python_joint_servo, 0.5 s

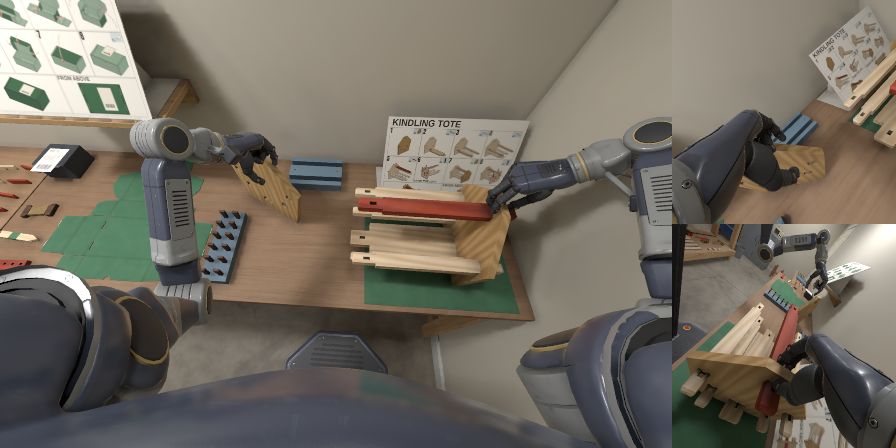R joints 69 66 -66 66 105 -103 -89, 442 -360 1128, 1 16 -99, 4 99 16, 12, tips 16 34 124, 26 61 126, 7 61 125, -10 42 56, -22 42 51. L joints 39 31 -28 106 44 -92 -10, 503 200 1146, 5 -23 -97, -92 37 -13, 29, tips 15 -16 124, 15 -77 125, 6 -43 75, -10 -40 66, -21 -39 59. Torso joints 760. Base. Head 4 60. Camera 98 6 1604, 50 3 -87, 6 -100 0
right.servo_j([1.208, 1.149, -1.151, 1.160, 1.837, -1.805, -1.547])
right.gripper.move(0.012)
right.move_thumb(0.016, 0.034, 0.124)
right.move_index(0.026, 0.061, 0.126)
right.move_middle(0.007, 0.061, 0.125)
right.move_ring(-0.010, 0.042, 0.056)
right.move_little(-0.022, 0.042, 0.051)
left.servo_j([0.678, 0.542, -0.493, 1.846, 0.766, -1.601, -0.168])
left.gripper.move(0.029)
left.move_thumb(0.015, -0.016, 0.124)
left.move_index(0.015, -0.077, 0.125)
left.move_middle(0.006, -0.043, 0.075)
left.move_ring(-0.010, -0.040, 0.066)
left.move_little(-0.021, -0.039, 0.059)
torso.move(0.760)
base.move(0.000, 0.000, 0.000)
head.move(0.061, 1.048)

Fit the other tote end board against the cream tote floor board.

right.servo_j([1.209, 1.140, -1.161, 1.147, 1.823, -1.802, -1.562])
right.gripper.move(0.000)
right.move_thumb(0.019, 0.063, 0.111)
right.move_index(0.021, 0.043, 0.118)
right.move_middle(0.005, 0.045, 0.117)
right.move_ring(-0.010, 0.043, 0.056)
right.move_little(-0.021, 0.041, 0.052)
left.servo_j([0.659, 0.811, -0.458, 1.558, 0.841, -1.552, -0.406])
left.gripper.move(0.030)
left.move_ring(-0.010, -0.040, 0.065)
head.move(0.058, 1.047)
